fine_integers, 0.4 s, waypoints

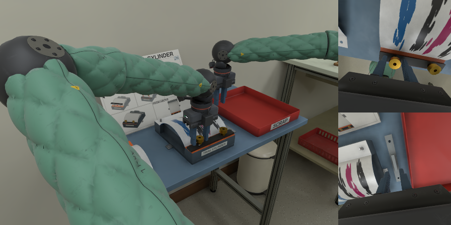R 794 -386 107, -1 0 -100, -9 -100 0, 26. L 672 -159 82, 0 0 -100, -10 -99 0, 41. Base. Camera 150 355 597, 70 -52 -49, -60 -80 -2
79432,-38572,10729,-31346,1363,113,2620,67200,-15893,8163,-31359,1600,3,4140,0,0,0

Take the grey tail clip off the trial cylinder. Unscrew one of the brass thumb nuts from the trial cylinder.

79410,-38557,10738,-31344,1365,44,2620,67198,-15916,8083,-27656,14804,34,4139,-47,17,-3
